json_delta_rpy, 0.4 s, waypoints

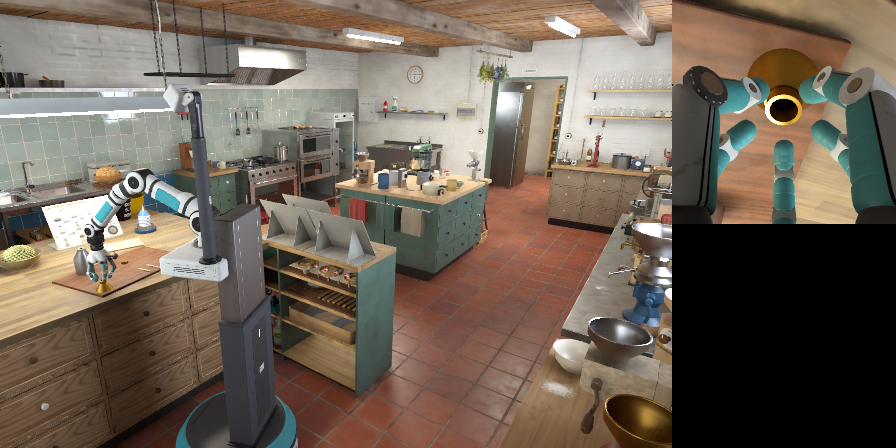R 692 -4 83, 0 0 -100, 79 62 0, 48, tips 0 -32 147, 30 -10 146, 19 26 146, -19 26 147, -30 -10 146. Base. Camera -976 1617 975, 25 -92 -30, -96 -26 0

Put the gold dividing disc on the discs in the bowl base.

{"arm": {"position": {"x": 0.7, "y": 0.6, "z": -20.9}, "thumb": {"thumb_x": 0.0, "thumb_y": 0.1, "thumb_z": 0.0}, "index": {"index_x": 0.2, "index_y": 0.0, "index_z": 0.0}, "middle": {"middle_x": 0.0, "middle_y": 0.2, "middle_z": 0.0}, "ring": {"ring_x": 0.2, "ring_y": 0.0, "ring_z": -0.6}, "little": {"little_x": -0.2, "little_y": 0.0, "little_z": 0.0}}, "base": {"forward": -0.1, "left": 0.0, "turn_left": 0.0}}
